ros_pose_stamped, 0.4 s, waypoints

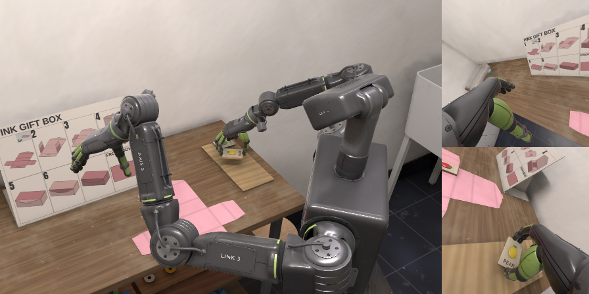R 373 -477 64, 0 1 -100, 99 17 0, 65, tips 14 7 124, 24 86 126, 6 88 125, -10 43 56, -22 42 51. L 587 59 356, 0 0 -100, -100 0 0, 96, tips 15 12 123, 21 -106 124, 4 -106 125, -13 -107 122, -28 -104 102. Base. Camera 117 955 1166, 16 -78 -60, -97 -24 5
right_pose: {position: {x: 0.3729, y: -0.4771, z: 0.0642}, orientation: {x: -0.644, y: -0.765, z: -0.001, w: 0.003}}
right_gripper: {position: 0.0646}
right_thumb: {thumb_x: 0.0140, thumb_y: 0.0073, thumb_z: 0.1244}
right_index: {index_x: 0.0242, index_y: 0.0862, index_z: 0.1255}
right_middle: {middle_x: 0.0061, middle_y: 0.0877, middle_z: 0.1251}
right_ring: {ring_x: -0.0101, ring_y: 0.0426, ring_z: 0.0558}
right_little: {little_x: -0.0220, little_y: 0.0417, little_z: 0.0511}
left_pose: {position: {x: 0.5865, y: 0.0594, z: 0.3557}, orientation: {x: 0.708, y: -0.707, z: -0.001, w: 0.000}}
left_gripper: {position: 0.0960}
left_thumb: {thumb_x: 0.0150, thumb_y: 0.0120, thumb_z: 0.1231}
left_index: {index_x: 0.0211, index_y: -0.1056, index_z: 0.1242}
left_middle: {middle_x: 0.0040, middle_y: -0.1062, middle_z: 0.1253}
left_ring: {ring_x: -0.0126, ring_y: -0.1069, ring_z: 0.1215}
left_little: {little_x: -0.0282, little_y: -0.1044, little_z: 0.1022}
base: {forward: 0.0000, left: 0.0000, turn_left: 0.000}

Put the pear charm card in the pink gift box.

right_pose: {position: {x: 0.3821, y: -0.3497, z: 0.0708}, orientation: {x: -0.790, y: -0.614, z: 0.004, w: 0.008}}
right_gripper: {position: 0.0503}
right_thumb: {thumb_x: 0.0164, thumb_y: 0.0321, thumb_z: 0.1216}
right_index: {index_x: 0.0226, index_y: 0.0693, index_z: 0.1244}
right_middle: {middle_x: 0.0059, middle_y: 0.0822, middle_z: 0.1247}
right_ring: {ring_x: -0.0103, ring_y: 0.0426, ring_z: 0.0558}
right_little: {little_x: -0.0217, little_y: 0.0420, little_z: 0.0507}
left_pose: {position: {x: 0.5874, y: 0.0585, z: 0.3551}, orientation: {x: 0.707, y: -0.707, z: -0.002, w: 0.000}}
base: {forward: 0.0000, left: -0.0001, turn_left: 0.000}
